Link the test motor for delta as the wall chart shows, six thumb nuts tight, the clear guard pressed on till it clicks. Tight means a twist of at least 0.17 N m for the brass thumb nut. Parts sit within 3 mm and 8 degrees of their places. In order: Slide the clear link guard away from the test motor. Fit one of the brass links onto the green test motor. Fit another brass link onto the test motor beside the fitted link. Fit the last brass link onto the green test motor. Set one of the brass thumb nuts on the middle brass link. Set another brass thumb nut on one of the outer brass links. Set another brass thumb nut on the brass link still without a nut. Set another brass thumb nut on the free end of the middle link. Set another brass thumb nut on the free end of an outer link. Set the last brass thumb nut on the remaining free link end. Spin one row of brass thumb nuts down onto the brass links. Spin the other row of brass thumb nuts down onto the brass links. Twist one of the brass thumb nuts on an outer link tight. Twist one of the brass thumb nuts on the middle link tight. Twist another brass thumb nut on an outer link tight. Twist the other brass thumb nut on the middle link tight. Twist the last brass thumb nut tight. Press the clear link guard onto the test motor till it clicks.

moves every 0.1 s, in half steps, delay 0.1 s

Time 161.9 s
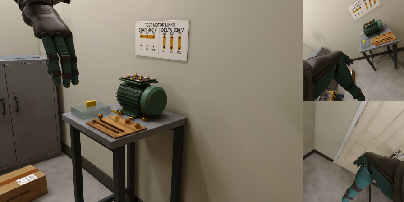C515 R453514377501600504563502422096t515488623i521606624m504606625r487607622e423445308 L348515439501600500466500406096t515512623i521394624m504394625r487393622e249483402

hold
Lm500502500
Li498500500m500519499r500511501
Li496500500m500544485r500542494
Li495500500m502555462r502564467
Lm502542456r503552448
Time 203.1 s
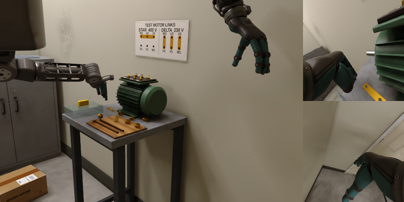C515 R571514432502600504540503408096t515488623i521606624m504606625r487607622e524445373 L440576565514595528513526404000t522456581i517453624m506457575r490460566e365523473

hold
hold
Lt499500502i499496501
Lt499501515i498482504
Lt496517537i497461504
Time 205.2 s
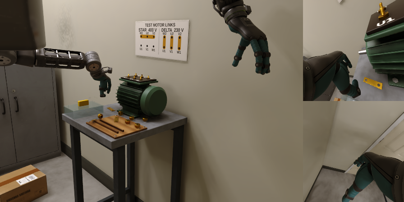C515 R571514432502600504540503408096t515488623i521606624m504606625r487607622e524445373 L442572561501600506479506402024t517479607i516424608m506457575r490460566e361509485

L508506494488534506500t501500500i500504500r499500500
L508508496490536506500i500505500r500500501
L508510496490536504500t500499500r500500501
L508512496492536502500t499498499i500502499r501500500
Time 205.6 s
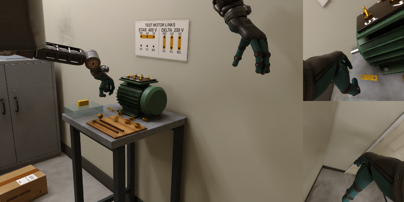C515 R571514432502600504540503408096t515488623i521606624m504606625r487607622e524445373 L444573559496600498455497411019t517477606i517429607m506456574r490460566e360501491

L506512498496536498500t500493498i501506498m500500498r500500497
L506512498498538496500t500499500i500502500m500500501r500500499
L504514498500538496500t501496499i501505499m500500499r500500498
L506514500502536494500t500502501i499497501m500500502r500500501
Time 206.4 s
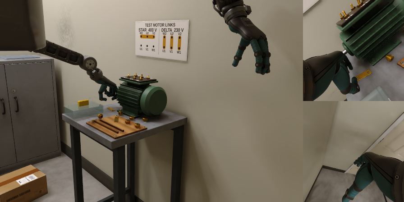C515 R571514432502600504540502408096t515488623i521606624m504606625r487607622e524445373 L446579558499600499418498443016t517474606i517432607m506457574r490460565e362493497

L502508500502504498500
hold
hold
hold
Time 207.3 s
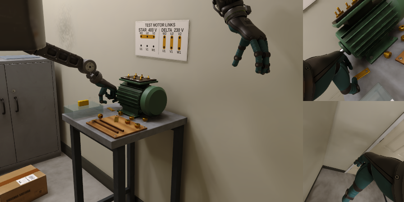C515 R571514432502600504540503408096t515488623i521606624m504606625r487607622e524445373 L447583558500600500415500447016t517475606i517431607m506457574r490460566e363495496

L502534498
L500524500
L498512502
hold
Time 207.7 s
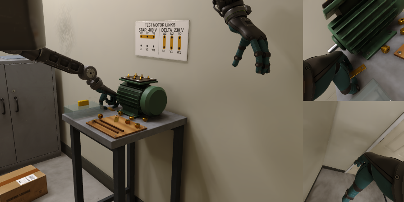C515 R571514432502600504540502408096t515488623i521606624m504606625r487607622e524445373 L447590558500600500415500447016t517475606i517431607m506457574r490460566e365500495

L498504500i500500501
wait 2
Lt500495500i500504501
hold
Li500505500
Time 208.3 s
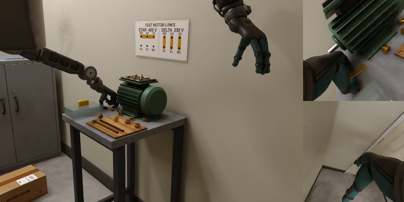C515 R571514432502600504540503408096t515488623i521606624m504606625r487607622e524445373 L447590558500600500415501447013t517473606i517434607m506457574r490460566e365501494

Li500505500
Lt500498500
Lt500503500i500504500
Li500504500
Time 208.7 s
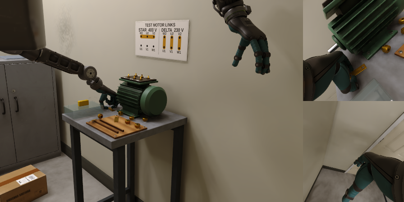C515 R571514432502600504540503408096t515488623i521606624m504606625r487607622e524445373 L447590558500600500415501447007t517469606i518439607m506457574r490460566e365501494

Li500504500
Li500504501
Li500504501
Li500504501
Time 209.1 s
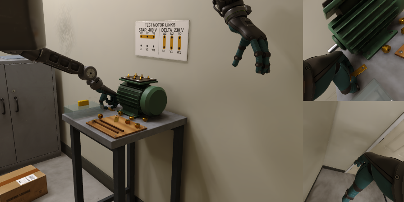C515 R571514432502600504540503408096t515488623i521606624m504606625r487607622e524445373 L447590558500600500415501447008t517473606i518443607m506457574r490460566e365501494

L498504496i500500501
Lt501495499i501503498m500500499r500500499
Lt501490496i502507495m500500497r500500497
Lt501487495i502511493
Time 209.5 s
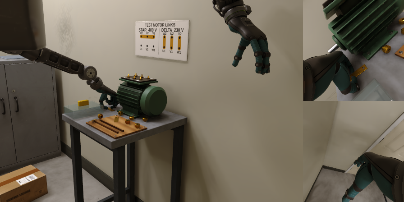C515 R571514432502600504540503408096t515488623i521606624m504606625r487607622e524445373 L447590558500600500415501447007t518472607i519443608m506457574r490460566e365501494

Lm500500497r500500497
L500502498m500500497r500500497
L498496498t501491494m500500497
L496486502m500500497r500500497
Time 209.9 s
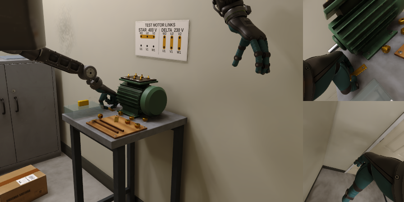C515 R571514432502600504540503408096t515488623i521606624m504606625r487607622e524445373 L447589558500600500415500447006t518470608i518441609m506457570r490460561e365500495

L492478508
L489470514t500491493m500500497r500499497e492470512
L487466519
L489472514m500500497r500499498
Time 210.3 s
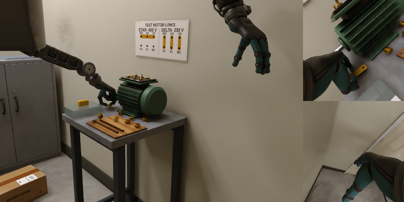C515 R571514432502600504540503408096t515488623i521606624m504606625r487607622e524445373 L445584560500600500415500447006t518470608i518441609m506457566r490459558e363496496

L494486506
Lm500499498r500499499
hold
hold
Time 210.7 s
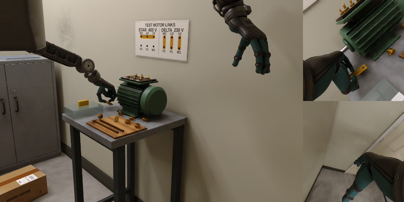C515 R571514432502600504540502408096t515488623i521606624m504606625r487607622e524445373 L444582561500600500415500447006t518470608i518441609m506456563r490458557e362493497

Lm500499499r500499499
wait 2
L496484504500504500500
L494466508498510500500
L494448512498520502500
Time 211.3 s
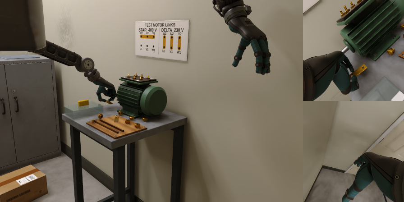C515 R571514432502600504540502408096t515488623i521606624m504606625r487607622e524445373 L443579562500600500414500449007t518470608i518441609m506455563r490457556e362493497

L498438510498528502500
L504434508498532502500
L508436506498536502500
L512438504498536502500
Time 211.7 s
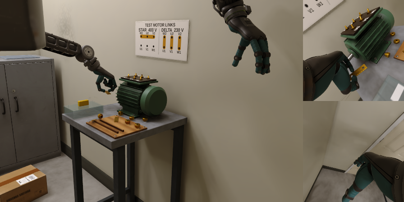C515 R571514432502600504540503408096t515488623i521606624m504606625r487607622e524445373 L443567564498600499405498467007t518470608i518441609m506455563r490457556e361489498

L512442502498536502500
L514444501498536502500
L518446499498536502500
L520450499498536502500e533468529
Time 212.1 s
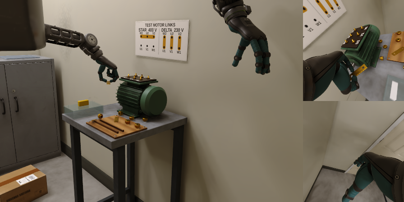C515 R571514432502600504540502408096t515488623i521606624m504606625r487607622e524445373 L446554564497600499400497494007t518470608i518441609m506455563r490457556e365486501

L522452499498536504500e535472525
L522452499498536504500e539488521
L526456495498536502500
L530458493498536502500
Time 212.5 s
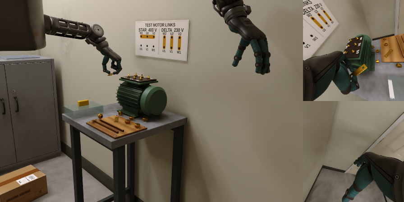C515 R571514432502600504540502408096t515488623i521606624m504606625r487607622e524445373 L451544564494600499402495521007t518470608i518441609m506455563r490457556e372482506

L534460493500536504500
L540462492500536504500
L546466490500536504500
L552472488500536502500t499491493
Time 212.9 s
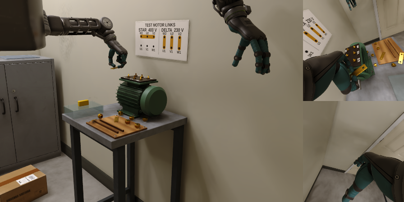C515 R571514432502600504540502408096t515488623i521606624m504606625r487607622e524445373 L458536562492600500412493547007t518470608i518441609m506455563r490457556e383486509

L556480488500536502500
L562490486500536504500
L563500484500534504500
L559514484500530502500
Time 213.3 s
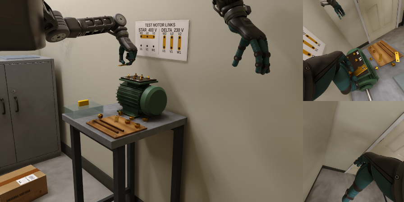C515 R571514432502600504540502408096t515488623i521606624m504606625r487607622e524445373 L470533560490600503428491568007t518470608i518441609m506455563r490457556e401489510

L548526488502524502500
L530528493502516502500
L514524495
L504516500500502500500
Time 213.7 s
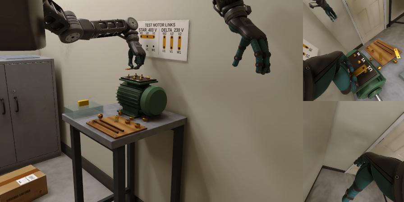C515 R571514432502600504540502408096t515488623i521606624m504606625r487607622e524445373 L479537557490599505439490579007t518469608i518441609m506455563r490457556e415489510

hold
hold
L500500500
hold
hold
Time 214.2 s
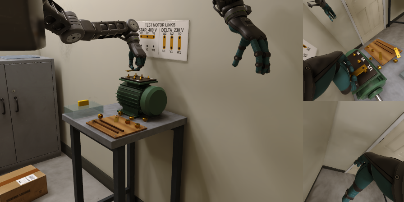C515 R571514432502600504540503408096t515488623i521606624m504606625r487607622e524445373 L479539557490599505439490579007t518469608i518441609m506455563r490457556e416490509

hold
L502508500500498500500
L504516500498494502500
L504516498
L502510498
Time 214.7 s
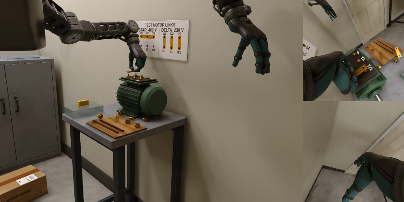C515 R571514432502600504540503408096t515488623i521606624m504606625r487607622e524445373 L480541557489599504438490578007t518469608i518441609m506455563r490457556e417490509

L500508500
L500508500
L500510500
L500512500
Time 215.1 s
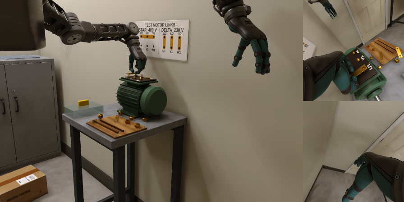C515 R571514432502600504540503408096t515488623i521606624m504606625r487607622e524445373 L480543557489599504437490577007t518469608i518441609m506455563r490457556e417491509

L500512500
L500510500
hold
hold
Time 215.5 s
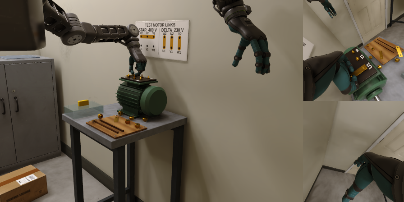C515 R571514432502600504540502408096t515488623i521606624m504606625r487607622e524445373 L480545557489599504437490577007t518469608i518441609m506455563r490457556e418491508

L500502500
hold
hold
Lt499495497i501507497
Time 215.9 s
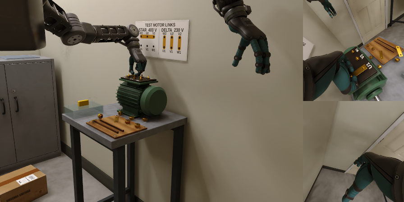C515 R571514432502600504540503408096t515488623i521606624m504606625r487607622e524445373 L480545557489599504437490577007t518470608i518441609m506455563r490457556e418491508

Lt500500499i500501500
Lt500502500i500498500
Lt500505500i500495500
Lt500509501i499488500m500501503r500501502
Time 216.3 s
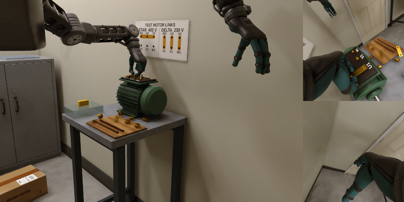C515 R571514432502600504540503408096t515488623i521606624m504606625r487607622e524445373 L480545557489599504437490577007t518470608i518441609m506455563r490457556e418491508

Lt500504499i499491499m500501506r500502506
Lr500503507
Lm500500506r500502506
L500492500m500500506r500501505
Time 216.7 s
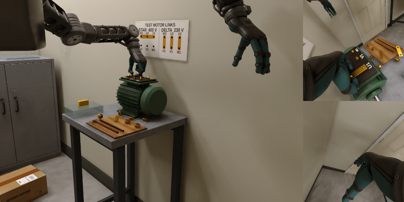C515 R571514432502600504540503408096t515488623i521606624m504606625r487607622e524445373 L480546557489599504437490577018t518476607i517431608m506456568r490459561e418491508

L500480500r500500503
L498468492500496498500
L493460478500490498500m500500501
L484466457500482498500
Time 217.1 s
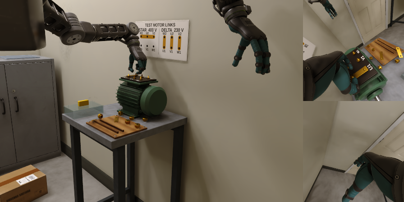C515 R571514432502600504540503408096t515488623i521606624m504606625r487607622e524445373 L480542556489599504437490577018t518476607i517431608m506456573r490460565e416491509

L476480435500472496500e382508500
L469498425498466496500e368494495
L469514425498464496500e376474493
L473526433498464494500e388448492
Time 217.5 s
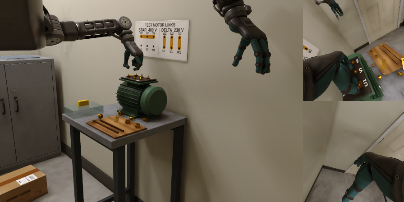C515 R571514432502600504540503408096t515488623i521606624m504606625r487607622e524445373 L475537544491600502423491564018t518476607i517431608m506456574r490460566e393492509

L476532439500464494500e404410498
L476536443500464494500e432366505
L478542447500464494500
L478548451500462494500
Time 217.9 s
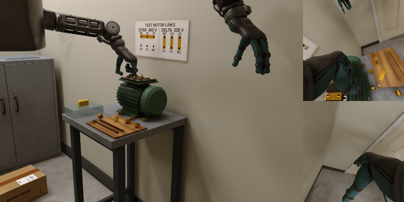C515 R571514432502600504540503408096t515488623i521606624m504606625r487607622e524445373 L470543530493600500409494542018t518476607i517431608m506456574r490460566e373474508

L478554455500462494500
L476556459502464494500e518434499
L478558461502466496500e528448503
L483558465502470496500e556452510
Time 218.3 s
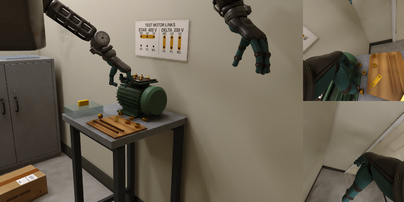C515 R571514432502600504540502408096t515488623i521606624m504606625r487607622e524445373 L465554520497600499401497516018t518476607i517431608m506456574r490460566e374451508

L489554468502476496500
L491552472502480496500
L493544480502486498500
L496532488500492498500
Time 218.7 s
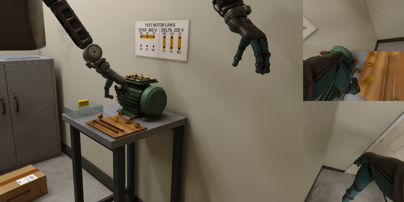C515 R571514432502600504540502408096t515488623i521606624m504606625r487607622e524445373 L462566513499600500400499496018t518476607i517431608m506456574r490460566e390442511

L498518496500496498500
hold
hold
hold
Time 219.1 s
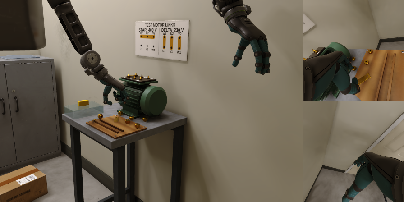C515 R571514432502600504540502408096t515488623i521606624m504606625r487607622e524445373 L461571511500600500400500492018t518476607i517431608m506456574r490460566e395443512

hold
L500524500
L502548498
L502562496
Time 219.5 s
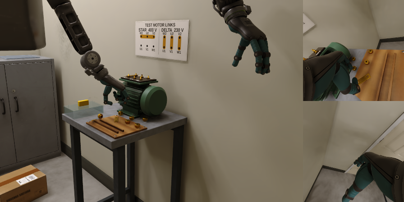C515 R571514432502600504540503408096t515488623i521606624m504606625r487607622e524445373 L462572512500600500400500492018t518476607i517431608m506456574r490460566e396444512

L502560498
L500548500
L500528502500502500500e554506502
Le560488498
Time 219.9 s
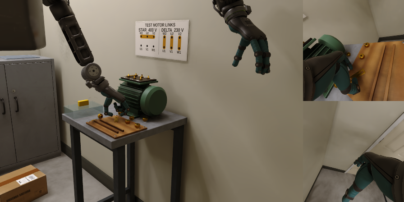C515 R571514432502600504540502408096t515488623i521606624m504606625r487607622e524445373 L462584511500600500400500492018t518476607i517431608m506456574r490460566e399455514

L504500500
hold
hold
hold
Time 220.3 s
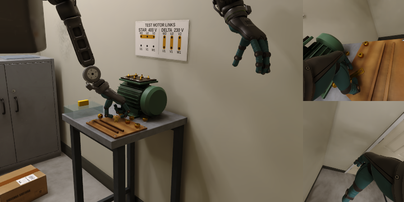C515 R571514432502600504540503408096t515488623i521606624m504606625r487607622e524446373 L462586511500600500400500493018t518476607i517431608m506456574r490460566e407453514

R502506500 L502506500
R500514500e500510500 L500514500e498516502
R498516500e500514500 L498516500e496516502
Le498508500
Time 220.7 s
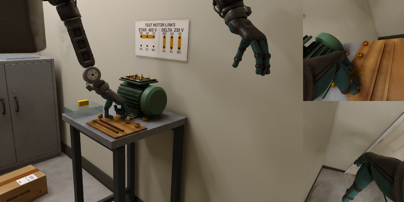C515 R571516432502600504540503408096t515488623i521606624m504606625r487607622e524447373 L462587511500600500400500493018t518476607i517431608m506456574r490460566e407455514

Lt499499500
hold
Li499500501
hold
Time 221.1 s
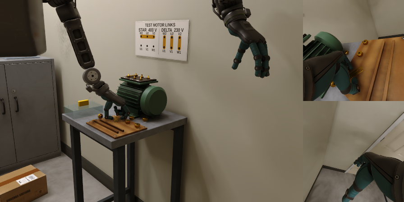C515 R571517432502600504540503408096t515488623i521606624m504606625r487607622e524448373 L462588511500600500400500493017t517475606i517431607m506456574r490460566e407455514

Lt500495500i500504501
hold
Lt501496500i501505500
Li501505500
Lt500499500
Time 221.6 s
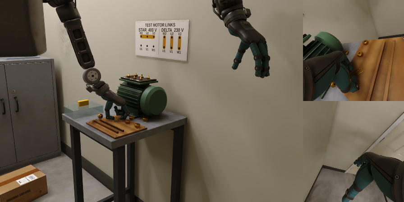C515 R571517432502600504540503408096t515488623i521606624m504606625r487607622e524448373 L462588511500600500400500493010t517471606i518435607m506456574r490460566e407456514

Lt500499500i500504500
Lt500497500i500504501
Lt500496500i500504501
Lt500497500i500502500
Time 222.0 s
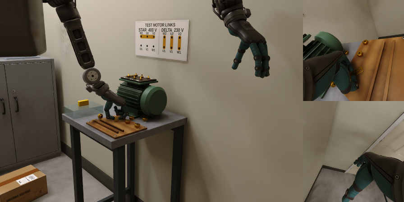C515 R571517432502600504540503408096t515488623i521606624m504606625r487607622e524448373 L462588511500600500400500493006t517469606i518440608m506456574r490460566e407456514

Lt500498499i500502499
Lt501494497i501505497m500500497r500500498
Lt502491495i502509495r500500497
L498502498t501491496m500500497
L498496498i502510495m500500497r500500497
L498488498m500500497r500500497
